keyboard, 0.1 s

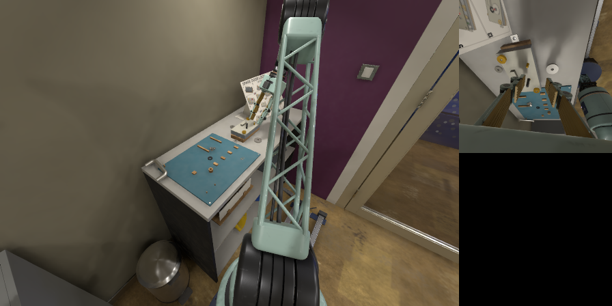R 165 505 954, -40 88 -26, 56 0 -83, 60. Head -53 39. Camera 618, 0 63 77, 100 0 0

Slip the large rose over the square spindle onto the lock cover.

> d6 f2 s9 i1 e5 l3
